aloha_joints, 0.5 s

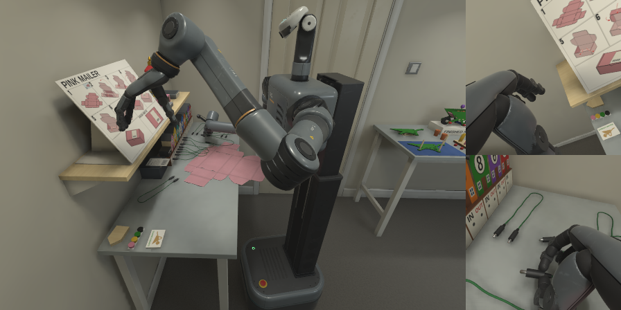R joints -6 22 24 86 -11 -69 103, 403 -660 38, 43 -7 -90, -38 -92 -11, 0, tips 17 33 107, 25 54 109, 6 45 64, -14 43 57. L joints 62 72 -22 117 74 -101 50, 556 241 523, 0 0 -100, -100 0 0, 96, tips 17 13 122, 29 -106 123, 6 -107 125, -18 -107 121. Torso joints 735. Base. Camera 428 817 743, -13 -85 -51, -99 15 0
[1.083, 1.251, -0.378, 2.041, 1.294, -1.762, 0.869, 1.00, 0.017, 0.013, 0.122, 0.029, -0.106, 0.123, 0.006, -0.107, 0.125, -0.018, -0.107, 0.121, -0.102, 0.377, 0.416, 1.504, -0.188, -1.200, 1.803, 0.00, 0.017, 0.033, 0.107, 0.025, 0.054, 0.109, 0.006, 0.045, 0.064, -0.014, 0.043, 0.057, 0.735, 0.000, 0.000, 0.000]

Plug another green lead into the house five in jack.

[1.083, 1.252, -0.377, 2.042, 1.295, -1.763, 0.870, 1.00, 0.017, 0.013, 0.122, 0.029, -0.106, 0.123, 0.006, -0.107, 0.125, -0.018, -0.107, 0.121, 0.167, 0.527, 0.360, 1.130, -0.090, -1.158, 1.758, 0.00, 0.019, 0.043, 0.104, 0.024, 0.044, 0.103, 0.006, 0.045, 0.064, -0.013, 0.043, 0.057, 0.735, 0.000, 0.000, 0.000]
